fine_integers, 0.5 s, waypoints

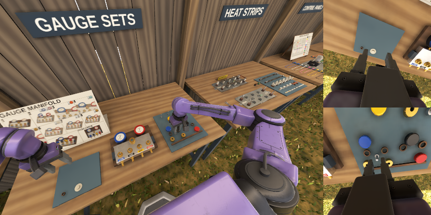R 430 -267 63, 0 0 -100, 6 -100 0, 22. L 427 305 143, 0 0 -100, 19 -98 0, 50. Base. Camera 124 -32 644, 64 -28 -72, -40 -92 0
42994,-26747,6267,-31394,-941,-11,2194,42697,30531,14286,-31231,-3063,31,5004,0,0,0

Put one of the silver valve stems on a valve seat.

43036,-26641,3189,-31398,-933,-14,2194,42721,30554,14305,-31229,-3061,31,5004,2,-2,-2
